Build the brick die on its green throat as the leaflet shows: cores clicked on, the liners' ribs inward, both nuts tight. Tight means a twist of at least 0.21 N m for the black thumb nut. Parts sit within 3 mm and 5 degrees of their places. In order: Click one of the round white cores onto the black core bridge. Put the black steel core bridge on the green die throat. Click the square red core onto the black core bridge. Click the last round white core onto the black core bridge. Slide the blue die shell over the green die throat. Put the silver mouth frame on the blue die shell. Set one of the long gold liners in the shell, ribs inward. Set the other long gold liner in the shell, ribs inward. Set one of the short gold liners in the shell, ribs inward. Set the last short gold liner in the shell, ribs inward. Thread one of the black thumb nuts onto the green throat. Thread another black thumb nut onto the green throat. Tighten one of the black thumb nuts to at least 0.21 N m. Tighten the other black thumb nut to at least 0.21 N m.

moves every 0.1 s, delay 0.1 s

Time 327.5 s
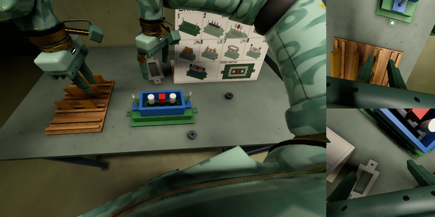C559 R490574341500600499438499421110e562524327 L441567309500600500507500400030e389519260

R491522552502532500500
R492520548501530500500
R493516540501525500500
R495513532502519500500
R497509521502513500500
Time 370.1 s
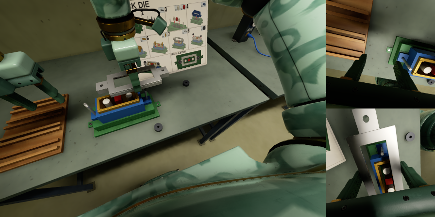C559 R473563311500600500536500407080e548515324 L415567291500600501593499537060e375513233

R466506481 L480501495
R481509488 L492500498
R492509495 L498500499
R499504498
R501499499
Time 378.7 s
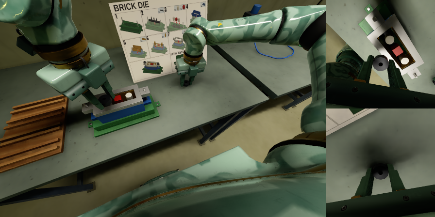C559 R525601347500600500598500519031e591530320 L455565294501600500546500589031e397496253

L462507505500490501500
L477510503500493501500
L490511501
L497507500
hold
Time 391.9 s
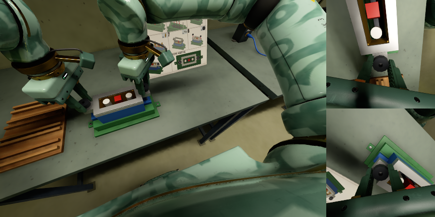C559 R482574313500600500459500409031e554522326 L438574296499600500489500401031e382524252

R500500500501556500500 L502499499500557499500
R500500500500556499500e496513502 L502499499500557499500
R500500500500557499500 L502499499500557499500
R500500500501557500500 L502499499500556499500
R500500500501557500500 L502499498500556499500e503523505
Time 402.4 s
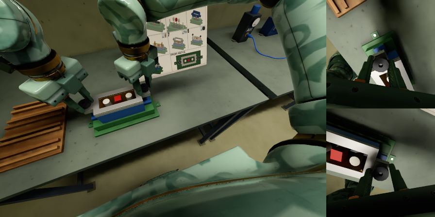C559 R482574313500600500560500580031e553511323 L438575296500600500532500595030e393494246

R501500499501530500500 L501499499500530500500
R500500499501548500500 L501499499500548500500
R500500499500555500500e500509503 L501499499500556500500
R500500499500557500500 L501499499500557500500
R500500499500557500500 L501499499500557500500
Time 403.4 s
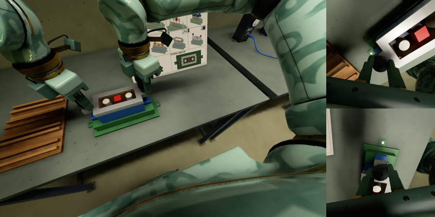C559 R482574313500600500562500421029e554516325 L438574296499600500583501444029e384512250

R500500499501557500500 L501499499500557499500
R500500500501557500500 L501499499500557499500
R500500500501557500500e500513503 L501499499500557499500
R500500500501557500500 L501499499500556500500
R500500500501557500500 L501499499500556500500
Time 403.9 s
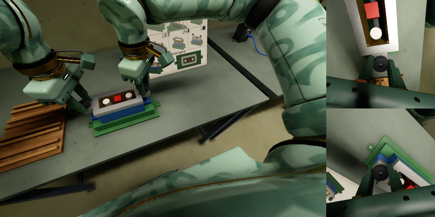C559 R482574313500600500459500409029e554522326 L438575296499600500489500401029e382523252

R500500500501557500500 L501499499500557499500
R500500500501557500500 L501499499500557499500
R500500500501557499500 L501499499500557500500
R500500500501556499500 L501499499500557500500
R500500500501556500500 L501499499500556499500e503523505
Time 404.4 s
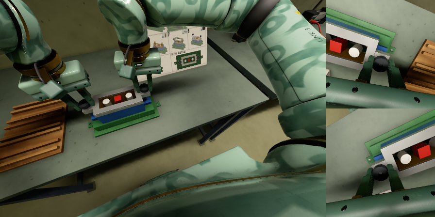C559 R482574313500600500400500494029e553527327 L438575296499600500407499464029e382534254

R500500500500557500500 L501499499500556499500e503518504
R500500500500557500500 L501499499500557499500e501508501
R500500500500557500500 L501499499500557499500e500504500
R500500500500557499500 L501499499500556499500e500501500
R500500500500557499500 L501499499500557499500e500500500
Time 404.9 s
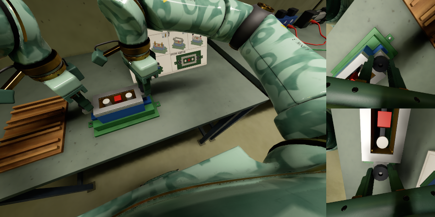C559 R482574313500600500448500585029e552534328 L438575296499600500424499565029e383541256

R500500500500553500500 L501499499500553499500e500503500
R500500500500533500500 L501499499500533499500
hold
hold
R500499500500500500500
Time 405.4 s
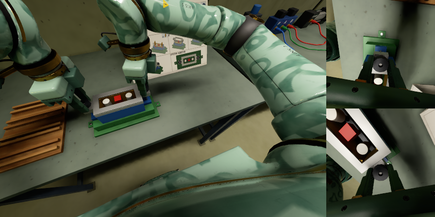C559 R482574313500600500507500600029e551539328 L438575296499600500476499597029e383542256

hold
R500499500500496500515 L501499499500496499515
R500499500500475500500 L501499499500476499500
R500500499500454500500 L501499499500454500500
R501500499500445500500 L501499499500445500500
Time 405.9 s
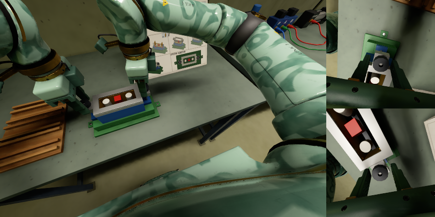C559 R482574313500600500482500598044e551538328 L438575296500600500452500588044e382540255

R501499499500444500500 L500499499500444500500
R500499499500444500500e502489499 L500499500500444500500
R500499499500444500500 L500499500500444500500
R501499499499444500500 L500500500500444500500
R501499500499444500500 L500500499500444500500
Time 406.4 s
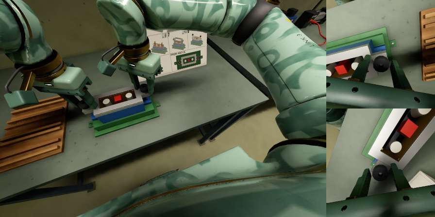C559 R482575313501600500405501531044e552531328 L438575296500600500400500500044e381529253

R500500500500444501500 L500499499500444500500
R500499499500444501500 L500499499500444500500
R501499499500443500500 L500499500500444500500
R500499500500444500500 L501499500500444500500
R500499500500444500500 L500499499500444500500
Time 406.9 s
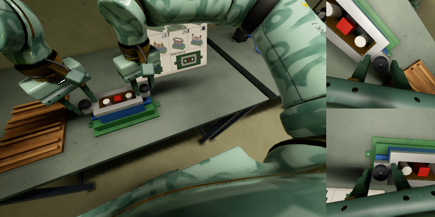C559 R482575313501600500428500431044e553524327 L438575296500600500453500412044e382518251

R500499499499444500500 L500499499500444500500
R500500499499444500500e501495499 L500499499500444500500
R501499500500444501500 L500499500500444500500
R501499500500444501500 L500499500500444500500
R500499499499444500500 L500499499499444500500
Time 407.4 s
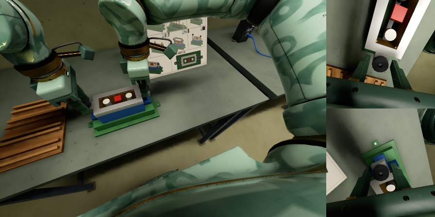C559 R482574313500600500526500403044e554519326 L438575296500600501555501416044e385507248

R500500499500444500500 L500499499499444500500
R500500499500447500500 L500499500500448500500
R501499500500467500500 L501499500501468500500
R500499500500490500460 L501499499500490500460
R500499500500503500460 L500500499500503500460
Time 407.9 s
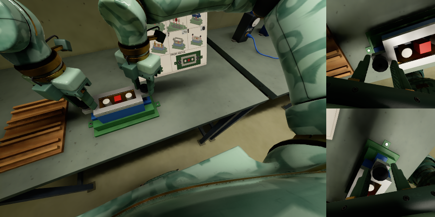C559 R482575313500600500589500454042e553515325 L438575296500600500599500483044e390498247

R500499499500512500469 L500500500500512500460
R500499499500529500500 L501500499500529500490
R500500499500544500500 L501500499500545500490
R500500499500551500500 L501500499500552500490
R500500499500553500500 L501500499500553500500
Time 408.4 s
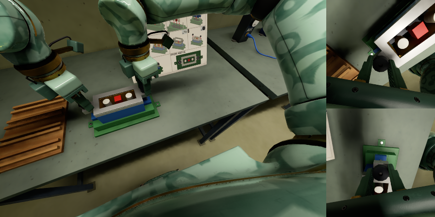C559 R482575313500600500555500417032e554517325 L438575296499600500578500438031e388502248

R500500500500553500500 L501500499500554499500
R500500500500553500500 L501500499500554499500
R500500500501553500500e499511503 L501500499500553500500e494516504
R500500500501553500500 L501500499500553500500
R500500500500553500500 L501500499500554499500
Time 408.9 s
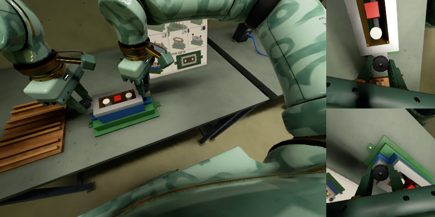C559 R482574313500600500458500409032e554521326 L438575296499600500490500401031e384512250

R500500500500552500500 L501500499500554499500
R500500500500552500500 L501500499500553500500
R500500500501553499500 L501500499500553500500
R500500500501553499500 L501500499500553500500
R500500500500553500500 L501499499500554499500
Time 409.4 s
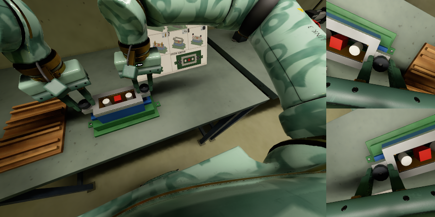C559 R482574313500600500401500486032e553526327 L438575296499600500410499456031e382523252

R500500500500553500500 L501500499500554499500
R500500499500549500500e497514501 L501500499500550500500
R500500499501531500500 L501500500501531500490
L502500500501511499490
L502500500500502499490
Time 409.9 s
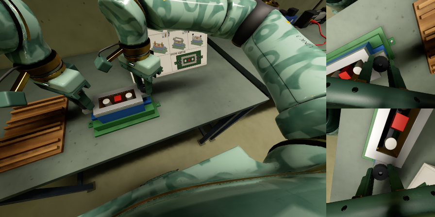C559 R482574313500600500419500559030e552532328 L438575296499600500405499531029e381531254

hold
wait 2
R499500499499522500500 L501500500500513500500
R499500499500541500500 L502500500500523500500
R499500499500531500500 L502500500500518499500
R500500500500512500500 L502500499
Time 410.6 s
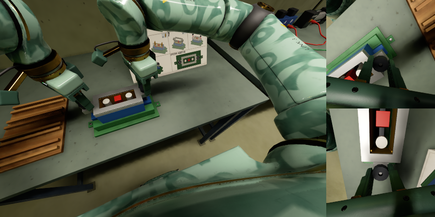C559 R482574313500600500445500584032e552534328 L438575296499600500413499549030e382533254

hold
hold
R500500500500512500500 L501500499500514500500
R500500500500523500500 L501500499500524500500
R500499500500517500500 L501500499500517500490
